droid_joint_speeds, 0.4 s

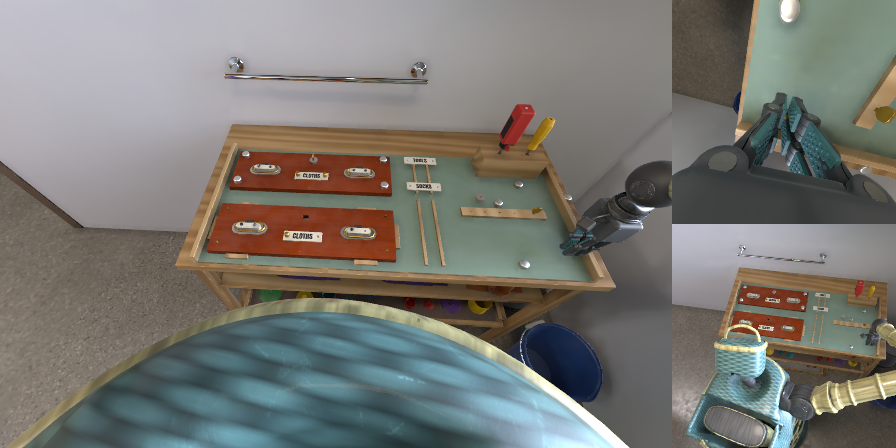R joints 140 55 8 113 -76 -48 -66, 611 -485 65, 0 -1 -100, 99 17 -1, 6. Torso joints 663. Base. Camera 120 15 701, 55 13 -82, 22 -97 0

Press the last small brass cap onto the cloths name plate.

[0.01, -0.23, 0.14, 0.27, 0.00, 0.04, 0.40, 1.00, -0.002, 0.000, 0.000, 0.000]
